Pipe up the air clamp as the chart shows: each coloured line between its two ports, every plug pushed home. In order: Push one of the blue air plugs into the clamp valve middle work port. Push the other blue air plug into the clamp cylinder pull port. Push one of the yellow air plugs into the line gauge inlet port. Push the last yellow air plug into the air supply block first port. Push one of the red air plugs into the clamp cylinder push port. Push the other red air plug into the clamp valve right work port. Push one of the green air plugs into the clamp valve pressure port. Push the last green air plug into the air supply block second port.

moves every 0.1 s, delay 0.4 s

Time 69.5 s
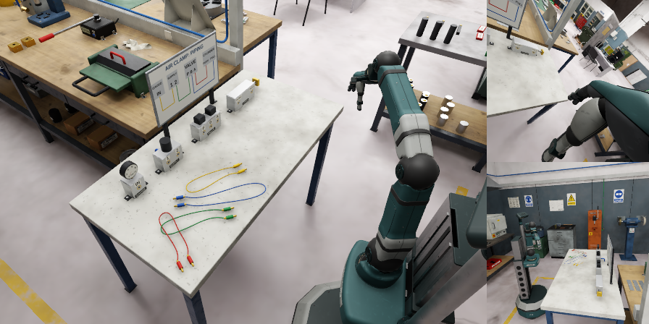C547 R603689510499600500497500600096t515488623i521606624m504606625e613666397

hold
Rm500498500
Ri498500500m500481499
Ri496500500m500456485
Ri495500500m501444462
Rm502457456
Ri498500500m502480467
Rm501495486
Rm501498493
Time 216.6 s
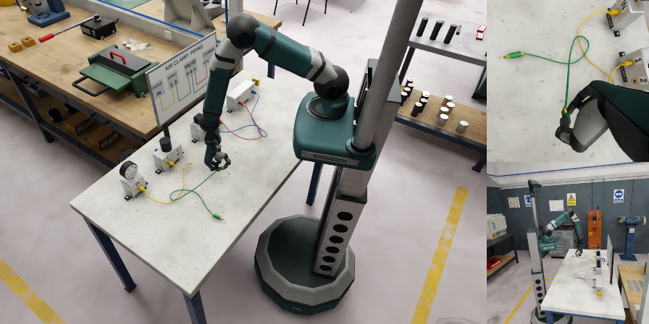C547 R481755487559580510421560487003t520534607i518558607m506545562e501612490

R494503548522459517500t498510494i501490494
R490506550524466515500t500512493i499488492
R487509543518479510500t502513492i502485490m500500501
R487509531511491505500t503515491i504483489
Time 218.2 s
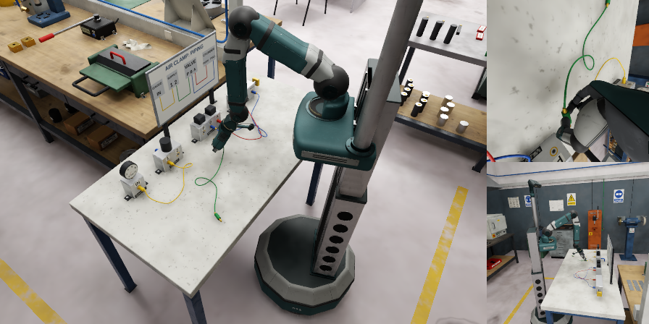C547 R471758525473567569451552430003t518534606i519558608m506545562e500617508

R491515526502501497500
R490515528503500497500
R489514528503499497500t500507496i501491495m500500501
R489512526502499497500t500510495i501489494
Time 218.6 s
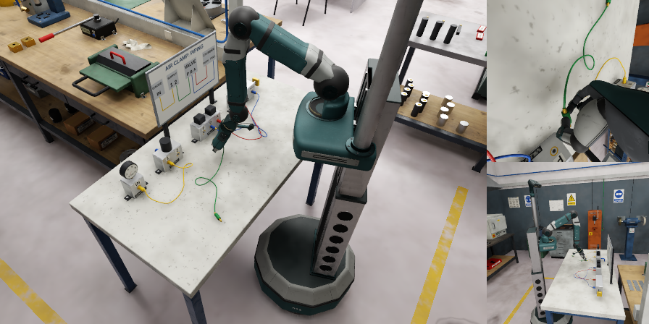C547 R470759528474566570451554431003t518534606i519558607m506545562e500620511

R489508520501499497500t501512493i502488492
R490504514t501511493i503488493
R494501507501500500500t501507495i502492495m500500499
Rt500506496
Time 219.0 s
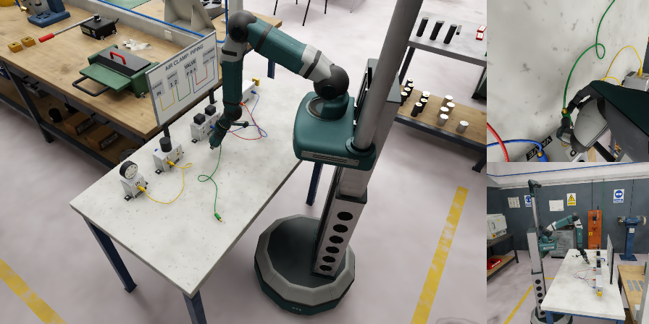C547 R465766539477565572454558433003t518534606i519558607m506545562e499626518

R500500500500500500500
Rt501505497m500500501
hold
R499500501
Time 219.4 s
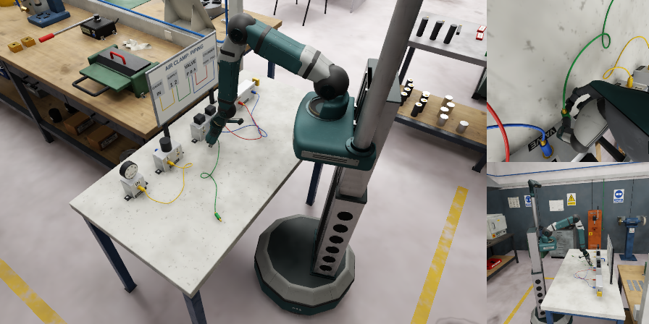C547 R462767544477564573455560434002t517535605i522558608m506545562e499628520

R496500503499502499500
R493500506498504499500
R492500506498503499500
R492500506
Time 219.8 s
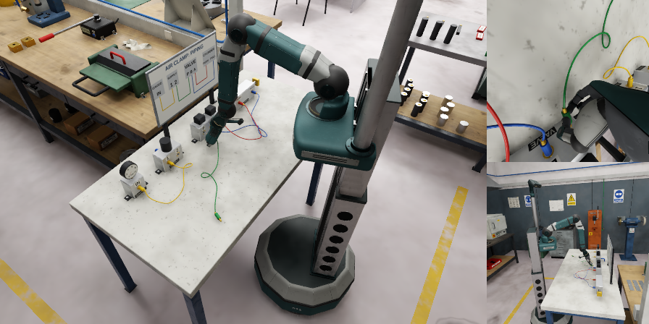C547 R462767544478565573455560433002t518534606i519558608m506545563e499628520

R493500505500499499500
R493500505501498498500
R495500503
hold
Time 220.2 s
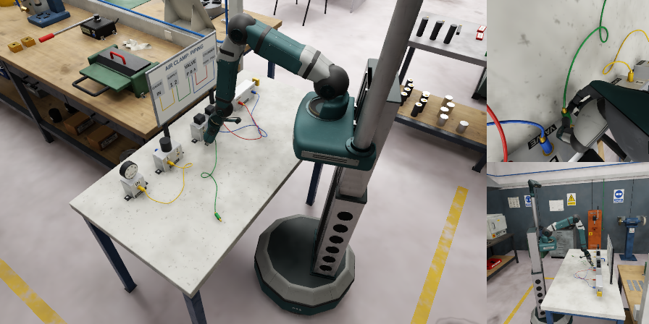C547 R459767547481566572454559434003t518534606i519558607m506545563e499628520

R498499501500500500500t500508495i501490494
Rt501511494i502488493
R498499501500499500500t501514492i502485491
R497500502500496497500t501516491i503484490
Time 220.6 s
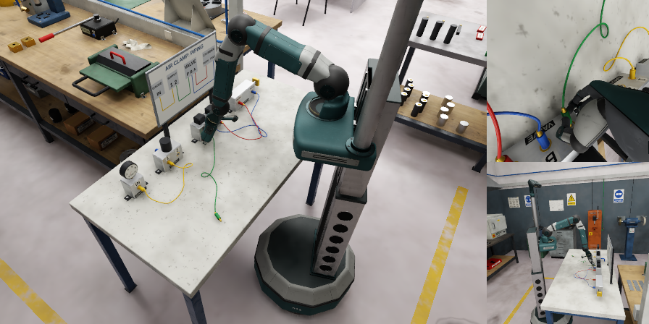C547 R457768548481567572456560433003t519534606i519558607m506545563e499629521

R495500503500494493500t501518489i500483488
R492500504500493493500
R491499505500493494500
R492499505500494495500i504483489
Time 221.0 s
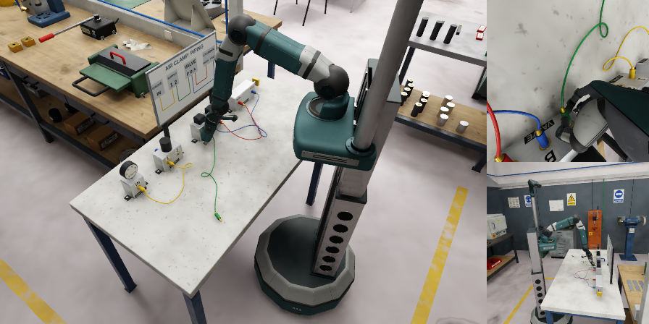C547 R457767548481567572457561433002t519534606i522558607m506545563e499629521

R491500506500496496500
R492500506500497498500
R493500505500498499500
hold
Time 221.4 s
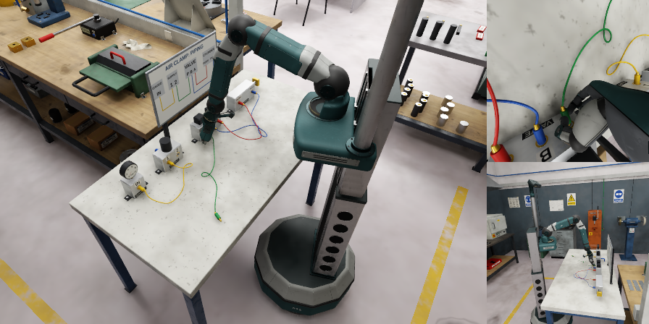C547 R456767549481568570471565429003t521534606i518558607m506545563e499629521

hold
hold
hold
R497500502500507507500t498509495i502491495
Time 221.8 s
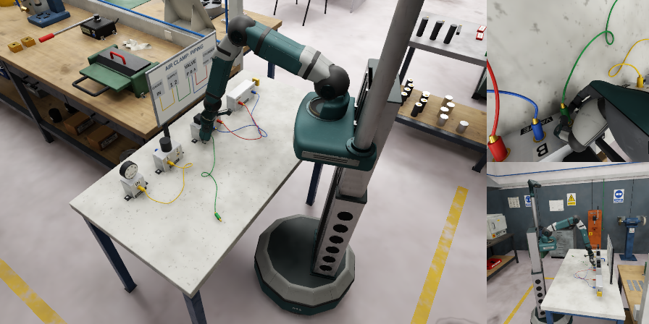C547 R455768550481569570476566428002t523534606i518558607m506545563e499630521

R499500502500513513500t500499500i500499500
R500500501500512513500t500498500i500502500
R501500501500507509500t501495502i499504500
R502501499500504504500t500495501i499504500
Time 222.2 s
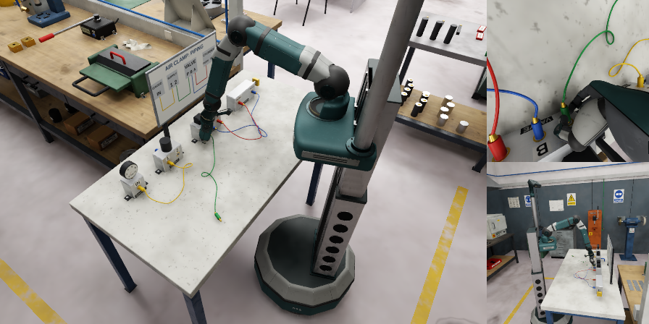C547 R455768550481568570471565429002t523534606i518558607m506545563e499630521

R503501497t500497500
R504500496500500500500t499499499i500502500m500499502
R505500496t497500500m500499506
R504500498t497500500i500501500m500498507
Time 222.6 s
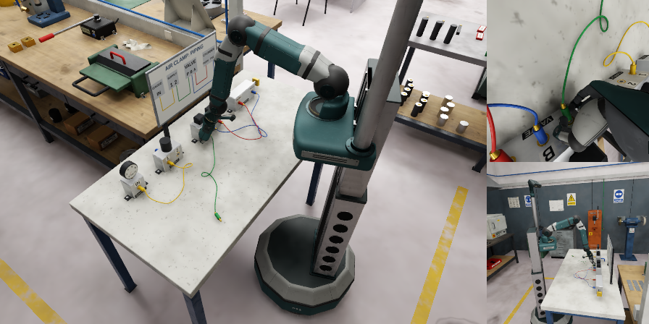C547 R455768550481566573454560434008t523530607i518562607m506545563e499630521

Rt497500500m500499507
Rt498500500m500500506
Rt498500500
Rt498505500i500496500
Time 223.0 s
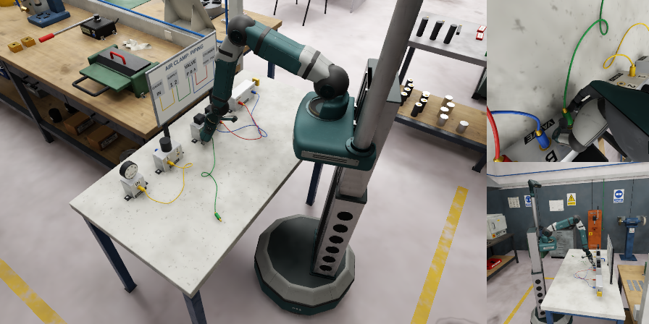C547 R457768549481566573454559434009t520529606i518564607m506544568e499629521

Rt499505500m500500501
Ri501496500m500500501
Ri500496500
Rt500497500i500496500
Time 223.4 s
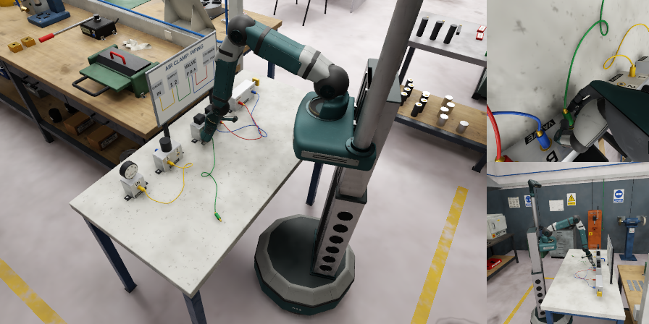C547 R457768549481566573454560434008t518530606i518563607m506544573e499629521

Rt500501498i500497498
Rt501510494i502490494m500500497
Rt502518490i503485490
R499500500t503519490i504484489m500500497
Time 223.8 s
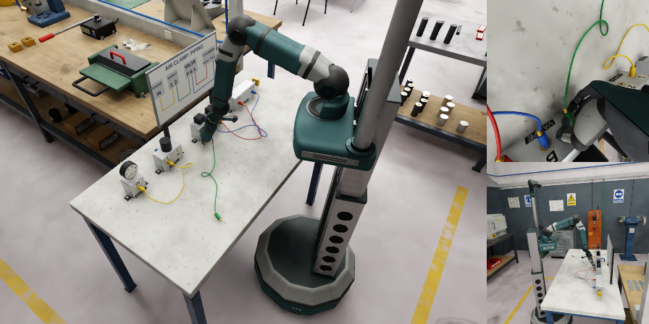C547 R457768549481566573454560434003t517533606i518559608m506543574e499629521

R498500501500497497500t503520489i504482488m500500497
R497499502501495495500t502516492i503484491m500500497
R495499503501494494500t501513494i502488494m500500497
R494499504500494494500t501514493i503486493m500500497
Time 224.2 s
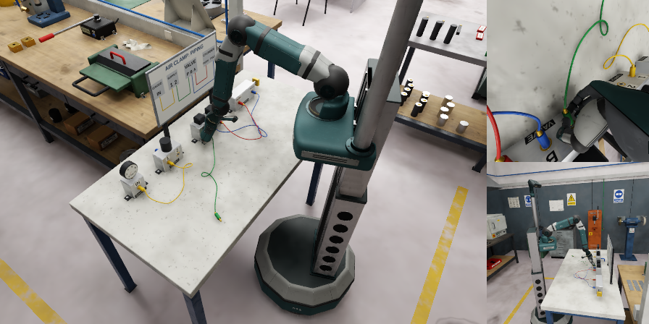C547 R457768549481566573454559434002t518534605i519558607m506543571e499629521

R493499505500494494500t500516491i503485491m500500497
R492499505500494494500t500518490i504483490m500500497
R491499505500495496500t499519488i504482488m500500497
R491500505
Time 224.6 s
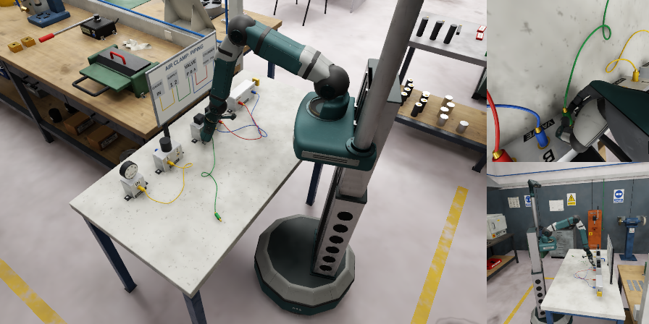C547 R456768549481567571465563431001t520534606i518558607m507544568e499629521

R492499505500499500500t498518489i504481488m500501498
hold
R495499503500500500500
hold
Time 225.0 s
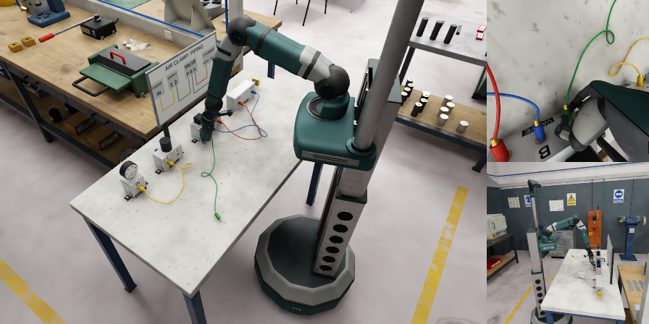C547 R455768550481569570474565429000t522536605i518558607m507544564e499630521

Rt498513492i503485491
R499499500t499505498i501494498
R501499498t500499500i500501500
R502499498t500496501i500503500
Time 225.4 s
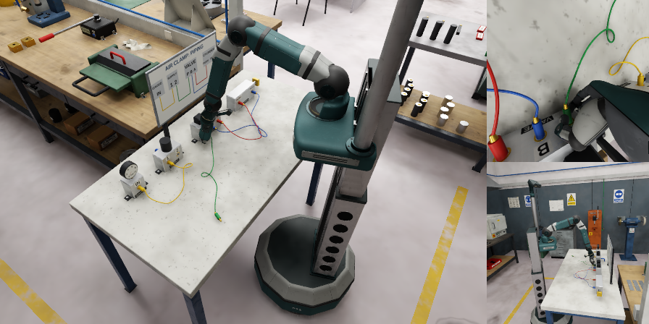C547 R454768550481569570474565429000t522536605i519558607m507545563e499630521

R502498497t500495501i499505499
R506491488500498500500t498493500i499507499m500499505
R509484476499498501500t497495500i499506500m500498507
R512480460497502502500t497497500i500503501m500498508
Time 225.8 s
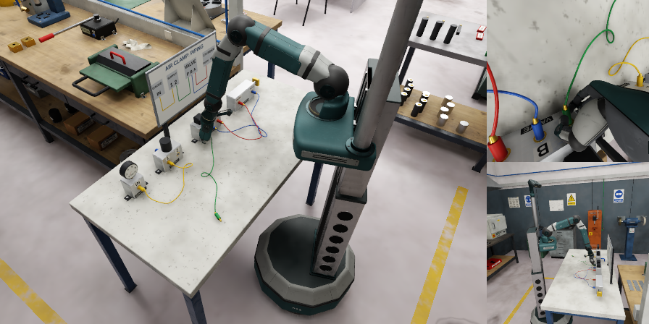C547 R455768550481569570474565429004t522534606i518560608m507545563e499630521

R513481448495507504500t497500500m500500506
R513484440492512506500t498500500m500501504
R512488436489516507500m500501503
R510492433487519508500
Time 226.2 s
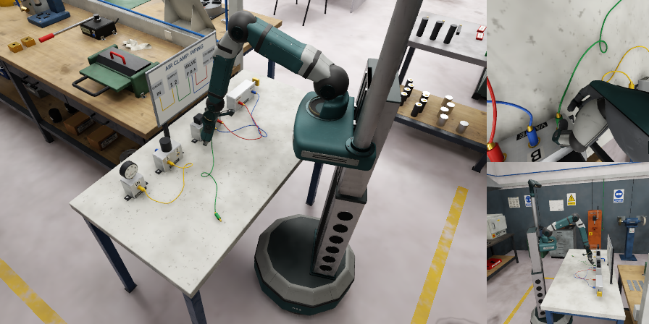C547 R458762540479570569473564428012t519527606i517567607m507543569e500622515

R508495432485521508500
R507497432483522507500
R507499432481523506500
R507501431480522505500
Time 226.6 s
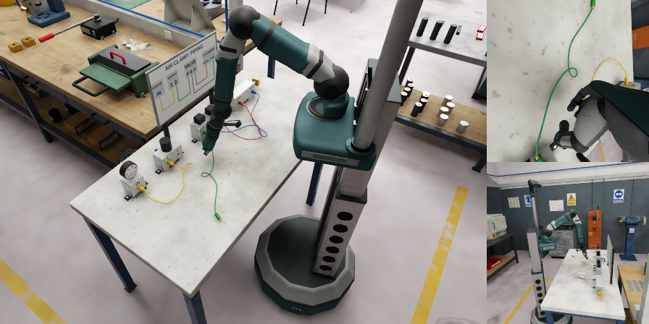C547 R464757513486577562451549428012t518528606i518566608m507543574e501614500

R507502431479521505500
R507503431479518503500
R507505432480516502500
R508508433482512500500
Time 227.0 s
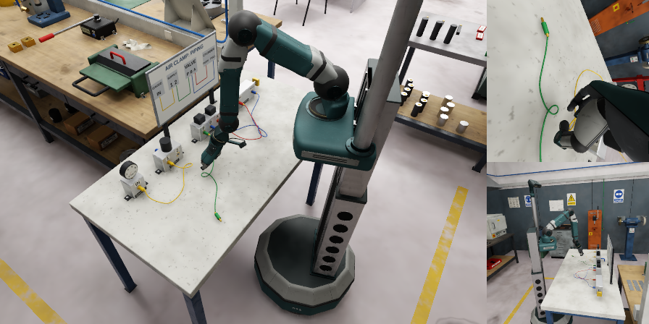C547 R467756485496590542426526438012t517528606i518566608m507543574e501613485

R508511437485508500500
R506516450490503500500
R505518465494500500500
R503513480497499500500
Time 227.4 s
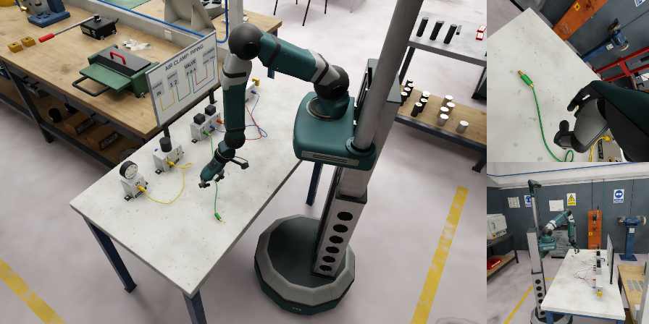C547 R470759457500599516412508452012t517528606i518566608m507543574e502616468

hold
hold
hold
hold
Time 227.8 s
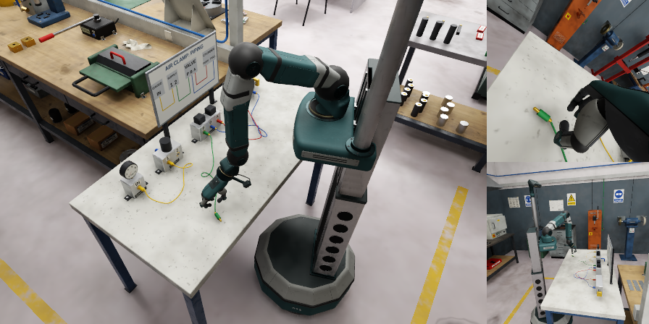C547 R472765442501600506412504453012t517528606i518566608m507543574e502623458

R500500500
R501505498
R504515494500498500500
R505523493
R503524495500498500500
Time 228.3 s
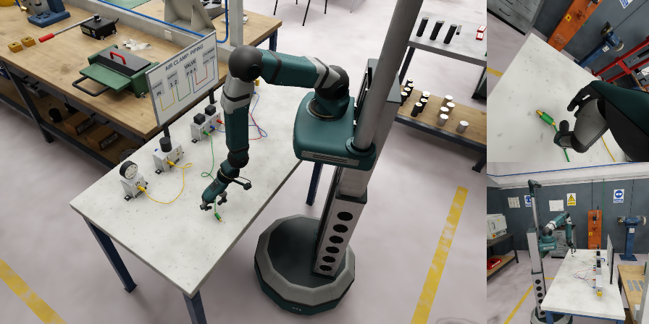C547 R472765441501600506412503453012t517528606i518566608m507543574e502623458

R502521498
R501515499
R500509500
R500504500
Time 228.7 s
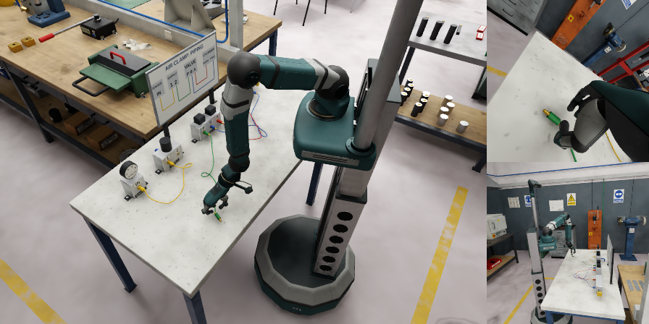C547 R474772439501600506413504451012t517528606i518566608m507543574e500631455

hold
hold
hold
R501500499t500505500i500495500
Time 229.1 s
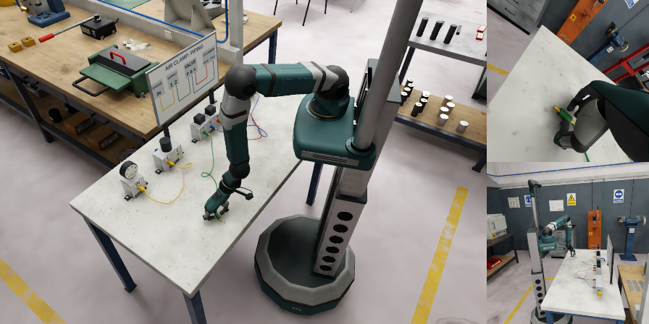C547 R474777439501600506413504451012t517528606i518566608m507543574e498636454

R502501497
R502501498500499500500i500495500
Ri500495500
R500500500t500501500i501495500
Rt500498500i501495500
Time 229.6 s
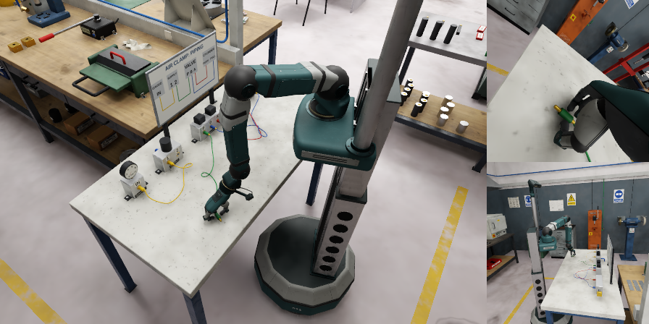C547 R474778439501600506413504451009t517530606i518564608m507543574e498636454

Rt500501498i500497498
Rt501510495i502491494m500500497
Rt502518490i503485489
Rt503519490i504484489m500500497
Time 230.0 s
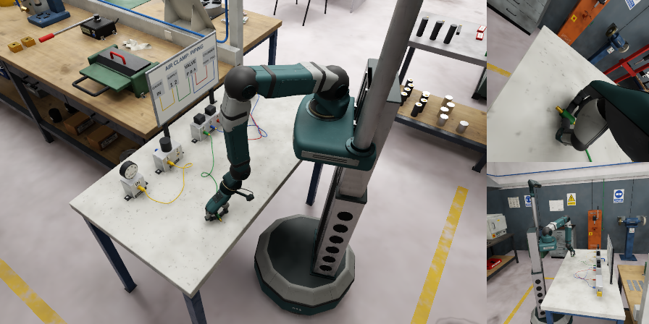C547 R474778438501600506413504450003t517532607i518559608m507543574e498636453

Rt502519490i503482488m500500497
Rm500500497
Rt502519490i504481488m500500497
Rm500500497
